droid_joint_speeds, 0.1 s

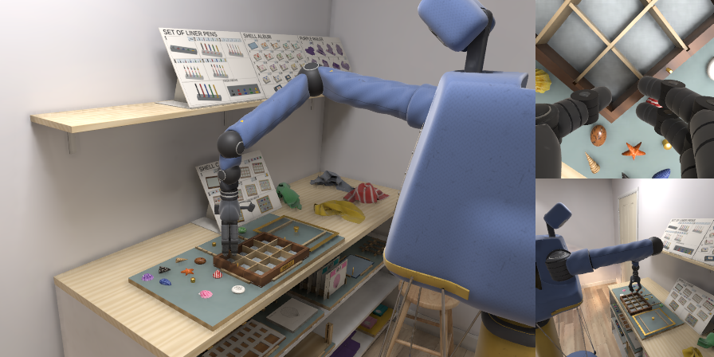R joints 99 14 -118 99 -63 6 47, 720 31 99, -2 0 -100, -60 80 2, 26, tips 0 -25 177, 15 23 179, -15 24 178. Torso joints 792. Base. Camera -81 1105 772, 50 -81 -30, -85 -53 3

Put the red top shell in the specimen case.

[0.03, -0.38, -0.11, -0.19, 0.11, 0.05, -1.07, 0.83, 0.000, 0.000, 0.000, 0.000, 0.000, 0.000, 0.000, 0.000, 0.000, -0.001, 0.000, 0.000, 0.00]
